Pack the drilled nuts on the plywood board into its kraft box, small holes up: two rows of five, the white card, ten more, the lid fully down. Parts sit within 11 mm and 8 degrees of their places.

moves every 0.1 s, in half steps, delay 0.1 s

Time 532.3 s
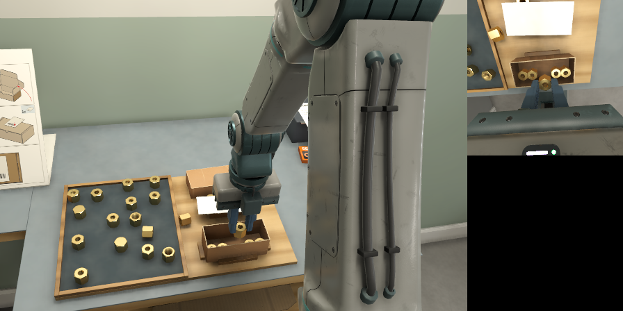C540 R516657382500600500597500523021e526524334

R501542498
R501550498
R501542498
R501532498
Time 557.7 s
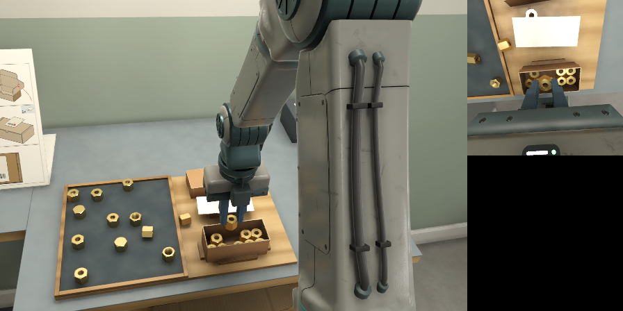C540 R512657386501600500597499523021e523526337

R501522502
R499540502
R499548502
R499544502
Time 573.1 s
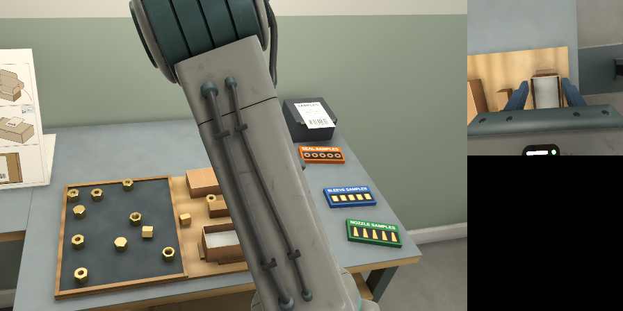C540 R527662387527596506523500403058e495534335

R500498500
R497488503500494500500
R494480506499486502500
R489484512499476502500
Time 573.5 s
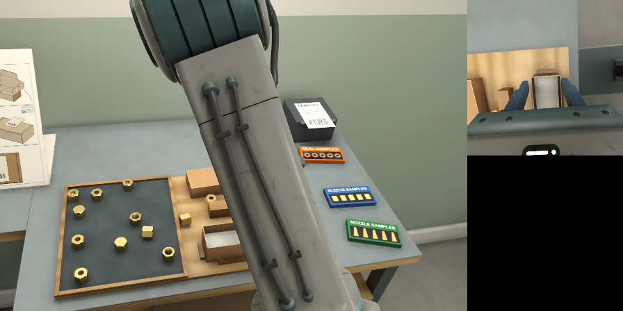C540 R527661388526596507525500403058e495533335

R486496515499468504500
R482502518497464505500
R484502517497464505500
R484502517497464505500
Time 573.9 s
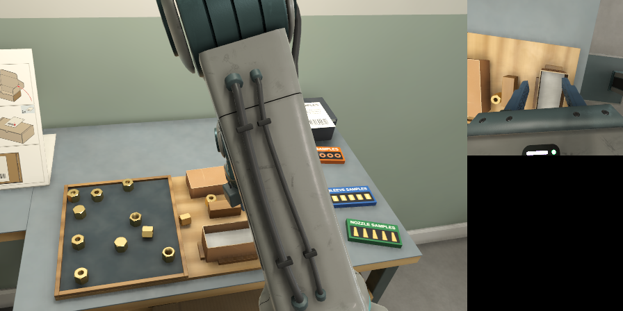C540 R523660391521597511550499413058e501531335

R482502518497464505500
R482502518497464505500
R482502518497464505500
R482502518497462503500
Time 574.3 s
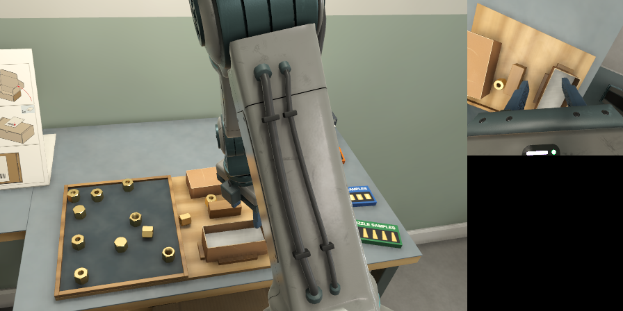C540 R520660395515598513568499427058e506530337

R484502517497462503500
R484504517495464504500
R484502517495464504500
R482502518495464504500
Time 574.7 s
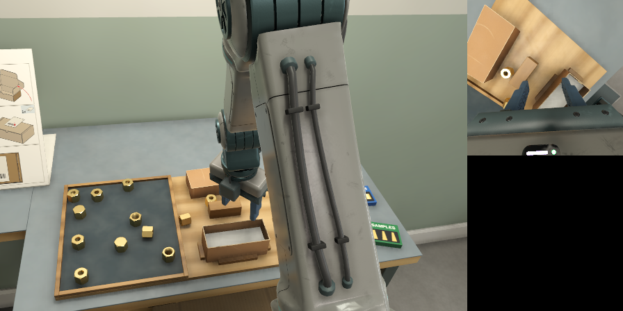C540 R517661398509599513585499448058e511530340

R482502518497464503500
R484504517494464502500
R484504517494464502500
R482502518494464502500
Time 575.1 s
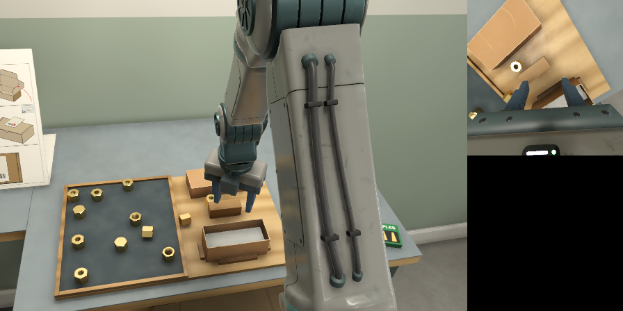C540 R513662402504599511596499472058e516532343

R482500518496464501500
R482502516496462501500
R482504516494462502500
R484504517494464500500e523516520
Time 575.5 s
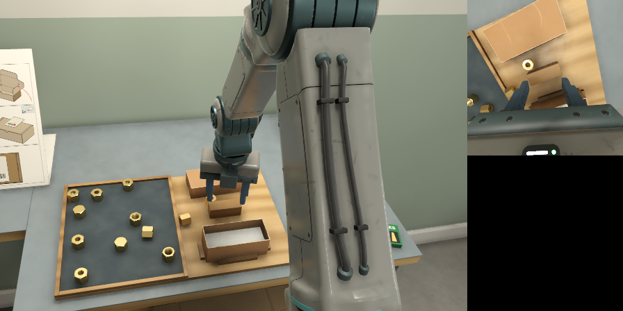C540 R509662406500600508600499502058e521535348

R483502520496464499500e518516519
R482502518496464499500
R482502518496464499500
R482502518496464499500
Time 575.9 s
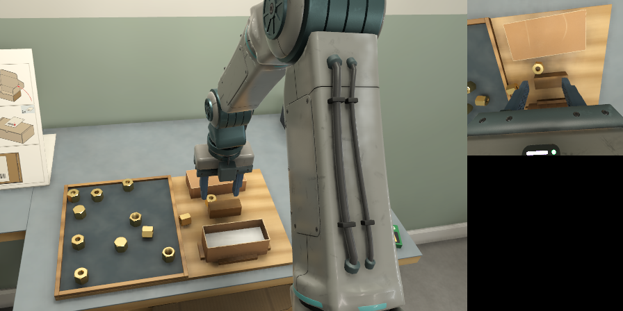C540 R506663410500600504596499528058e524538352

R484504517495464497500
R486514515495468497500
R489522512496474499500
R492518507498486501500
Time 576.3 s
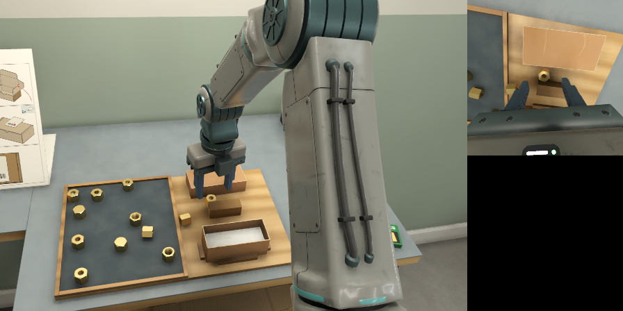C540 R503665413501600501588499548058e524541355

hold
hold
hold
R502510501500500500473
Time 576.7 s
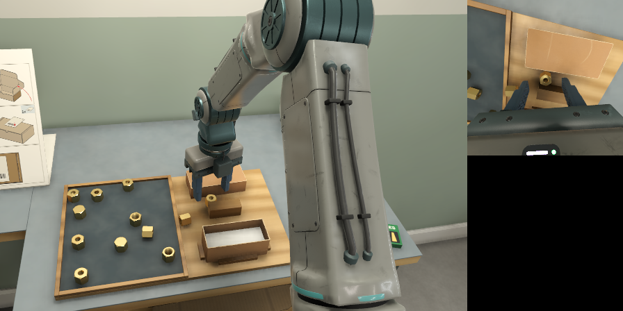C540 R502666413500600500586500551058e524543357

R502520501500498500500
R500524500
R500520500
R500512500
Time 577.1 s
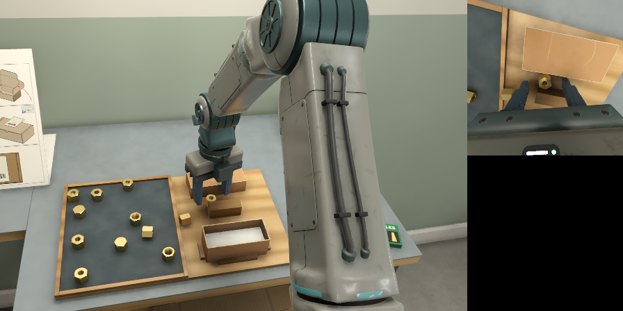C540 R502670413500600500585500552058e524545358

hold
hold
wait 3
R500500500500500500485
hold
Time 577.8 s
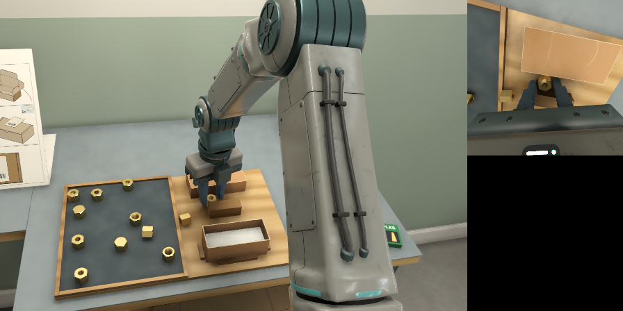C540 R502671413500600500586500552031e524546359

hold
hold
R500488500500500500492
R500468500
R504446493500502500500
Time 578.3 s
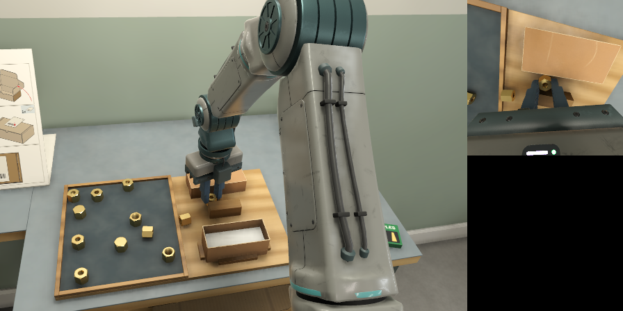C540 R502669414500600500586500552021e524545358

R514432483500506500500
R531438465500512500500
R548460446500516500500
R561484431500520500500
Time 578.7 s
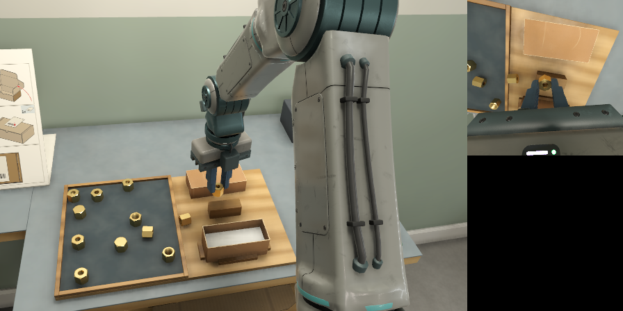C540 R507658408500600501588499547021e526537351

R565496426498524501500
R565502426498524501500
R564504428499522498500
R554504438499520498500
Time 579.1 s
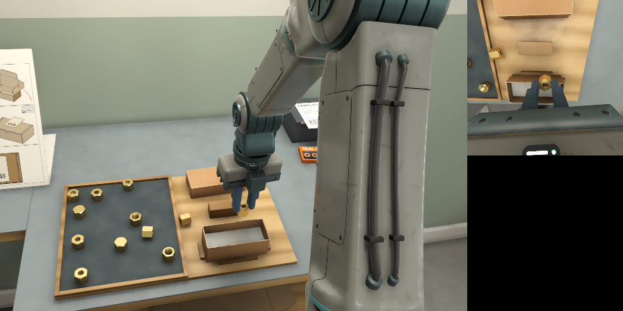C540 R520657393500600501595500532021e531529341

R540502452500514500500
R525500472498508501500
R511500488
R503500497
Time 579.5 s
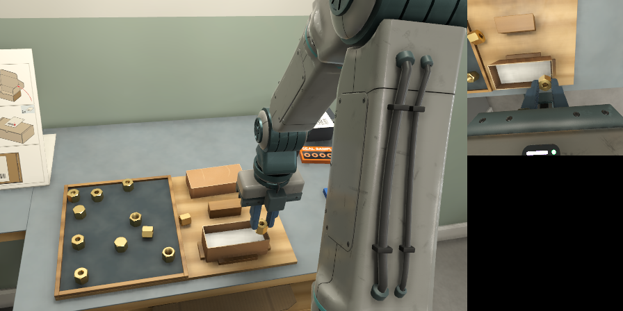C540 R527657384500600500597500523021e534525336

hold
hold
R500508500
R498518501
R500522500
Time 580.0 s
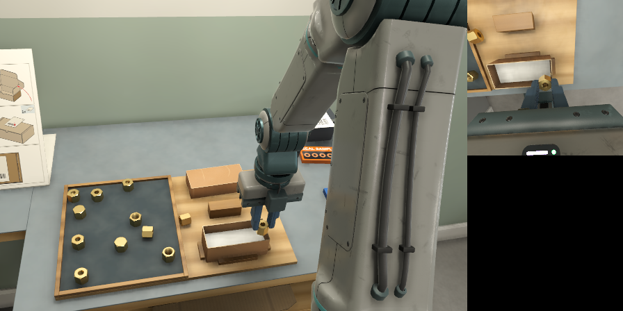C540 R527658384500600500597500523021e534525336

R502520499
R504518499
R504514499
R503508497
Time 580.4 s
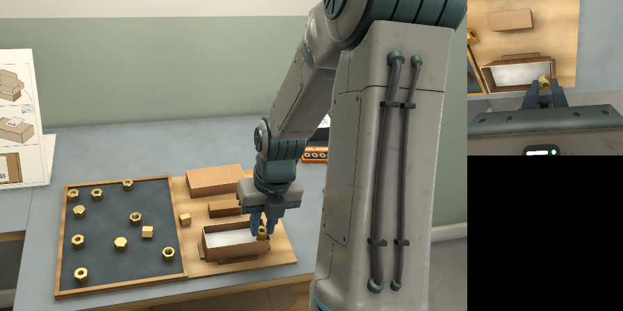C540 R528662384500600500597500523021e534527340

hold
hold
hold
R500500500502500499510
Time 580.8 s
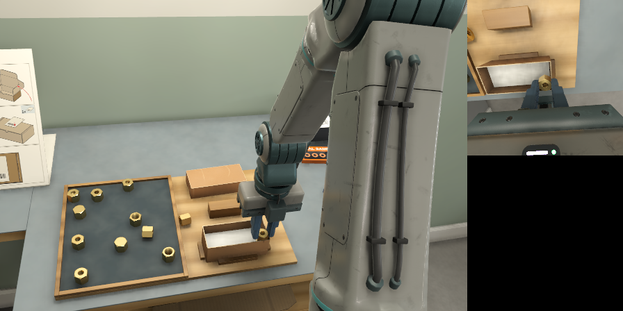C540 R528663384500600500597500523021e534528340

hold
R500498500500500500500
hold
R491494505
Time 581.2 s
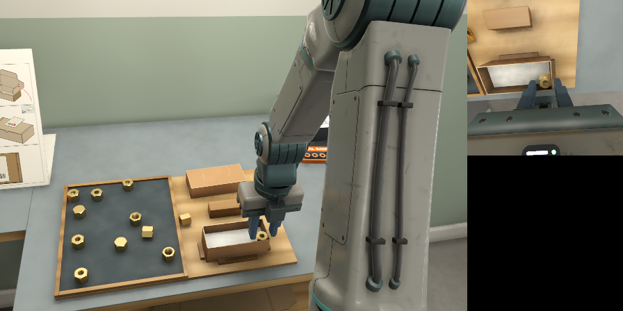C540 R528663384500600500597500523031e534528340

R478484511500498500500
R453484525500494500500
R424494540500490500500
R402506551500488500500
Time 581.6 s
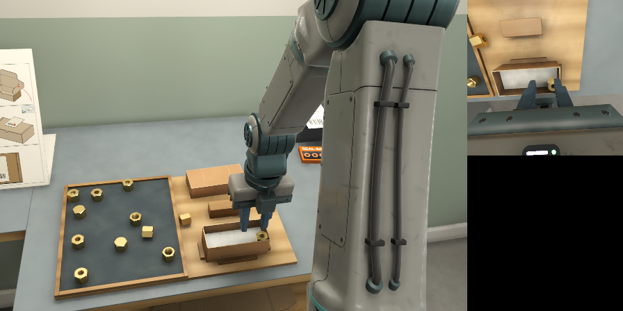C540 R521660388500600500597500526031e532527340

R395510553500488500500
R396508550500488500500
R397506552500488500500
R397506552500488500500
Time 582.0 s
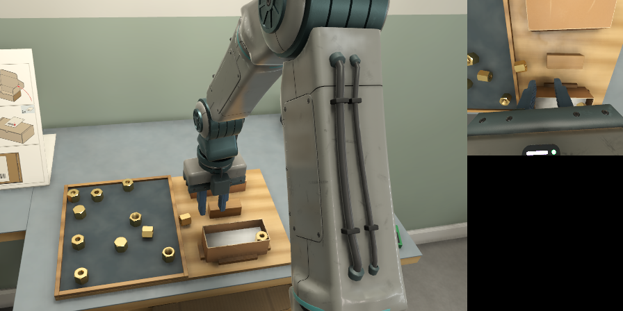C540 R500662399501600500594499534031e522534346

R397508552500488500500
R397508552502488501500
R397508552502488501500
R399508552500488500500
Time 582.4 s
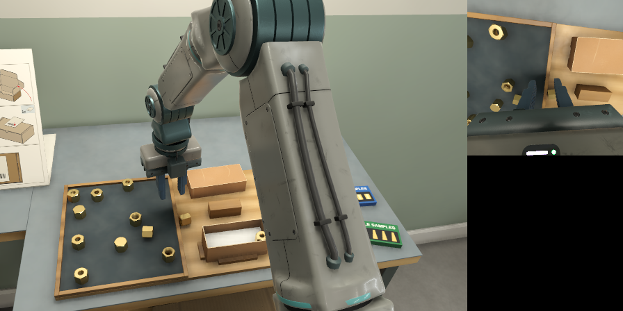C540 R478664410501600500591499542031e511543353

R399508552500488500500
R411508546501490502500
R431504534502492501500
R458502521
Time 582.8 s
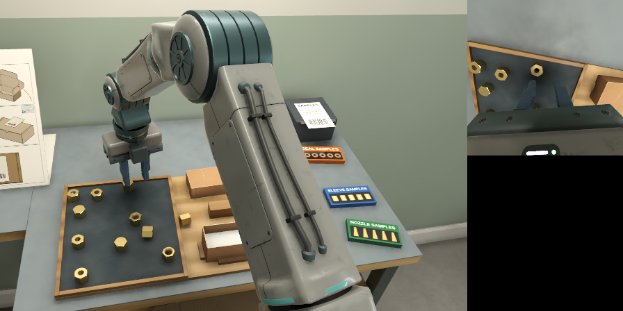C540 R459666420501600500587499549031e500555359

R482500510
R497500503500500500500
hold
hold
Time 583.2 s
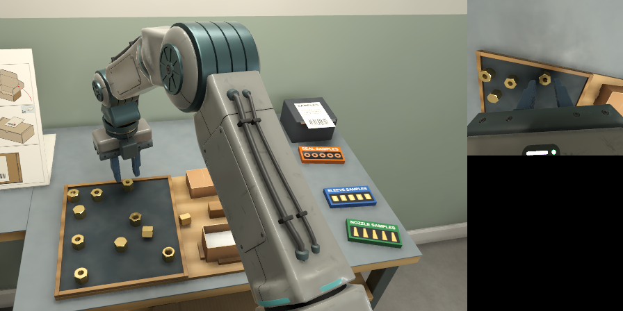C540 R455666422501600501587499550031e497559360

R500512500
R500522500
R500526500
R501520502
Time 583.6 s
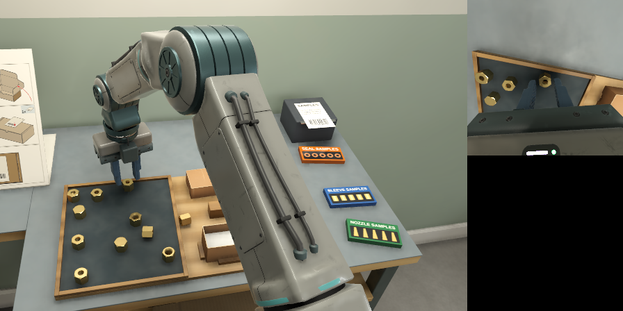C540 R455669422501600501587499550031e497561361

R502512499
hold
R500500500
hold
R500500500500500500485
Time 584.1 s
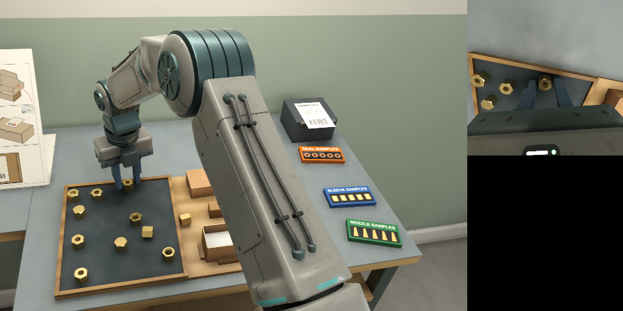C540 R455671422501600501587499550031e496562362

hold
hold
R500500500500500500492
R502498499
R513486494500502500492
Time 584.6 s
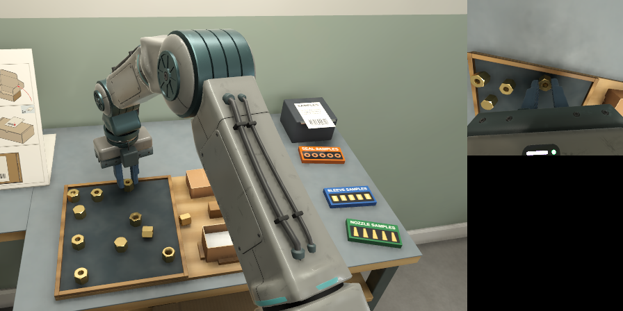C540 R455671422501600501587499550021e496562362

R529472485
R557470468500506500500
R582476454500510500500
R594480446500514500500
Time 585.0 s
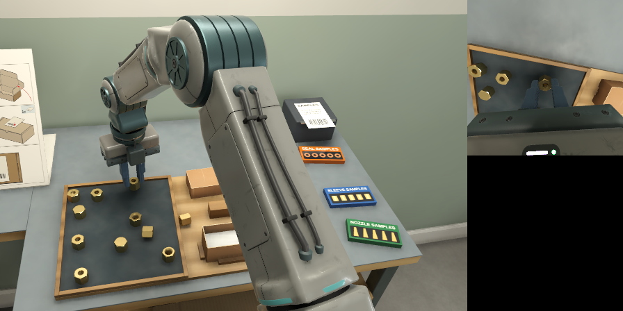C540 R461667418501600501588499548021e500555359

R596478444498512501500
R596480444498512501500
R596480446498512501500
R596480446499512498500
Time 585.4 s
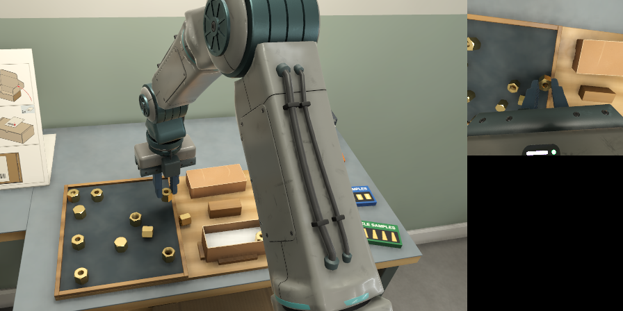C540 R481663407500600501592500540021e511541352

R596480446499512498500
R596480446500512500500
R596480446498512501500
R594482446498512501500
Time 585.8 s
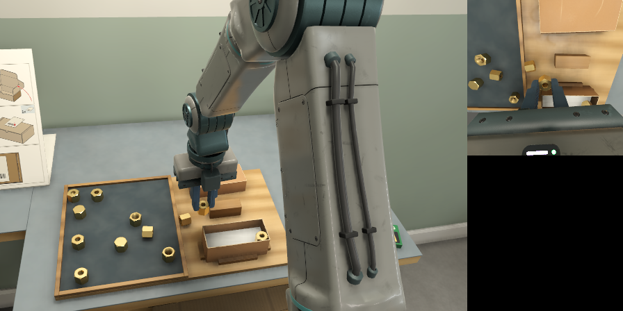C540 R501658395500600501595499532021e521531343

R591484447499512498500
R573496459499510498500
R548510473500506500500
R523512487
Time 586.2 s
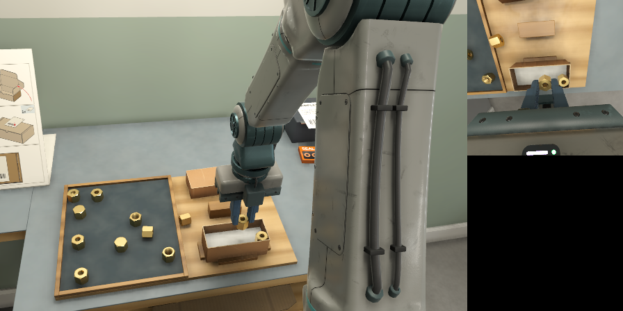C540 R519656385500600501597499524021e529525335

R507506496
hold
hold
hold
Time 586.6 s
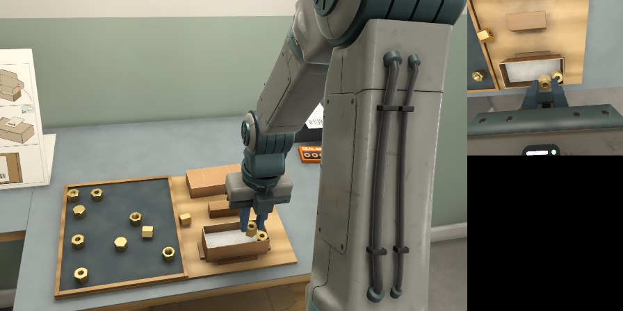C540 R522657383500600501597500523021e531525335

hold
R500508500500502500500
R502518501
R502522499
R502522499
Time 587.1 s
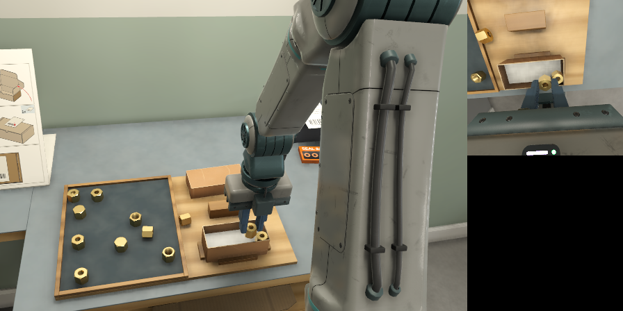C540 R522659383500600501597500522021e530526337

R503520497
R503516497
R504508499
hold
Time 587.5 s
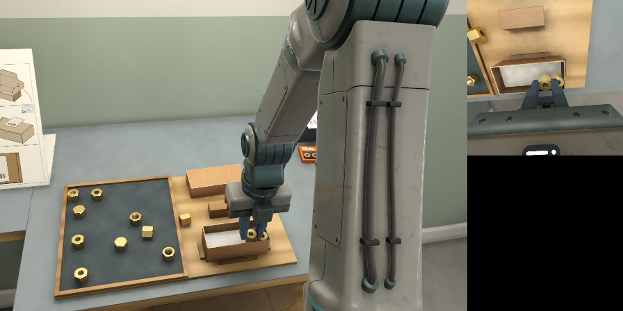C540 R522663383500600501597500522021e530528340

R500500500
hold
R500500500500500500510
hold
hold
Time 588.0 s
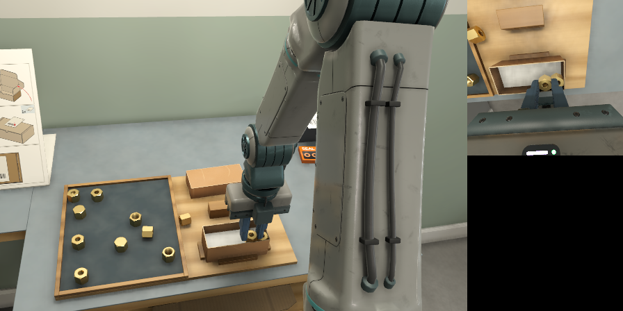C540 R523664383500600501597500522027e530528340

hold
R498498499
R484490496
R465480490
R433484480500502500500
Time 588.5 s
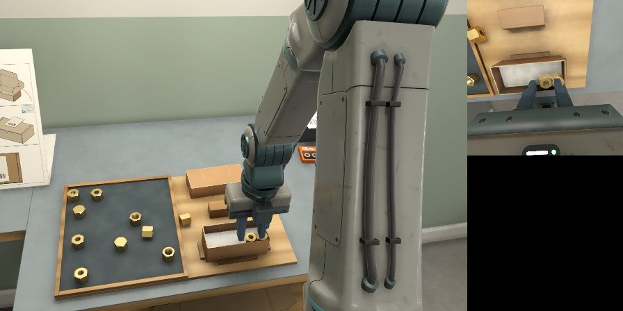C540 R522663383500600501597500522031e530527339

R406496474
R391504470498502501500
R388502469498502501500
R390502469500504500500
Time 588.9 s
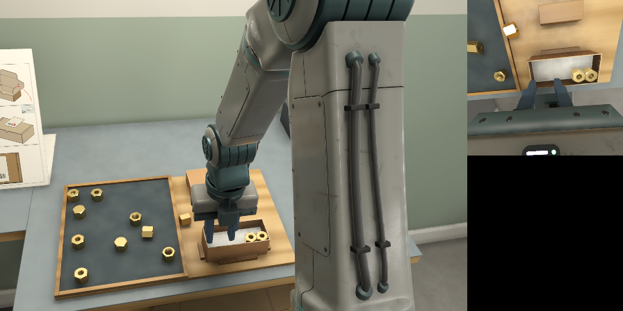C540 R504661378500600500598500521031e520526336

R388502469
R388504469500502500500e442510488
R390502469500502500500
R391502470500504500500
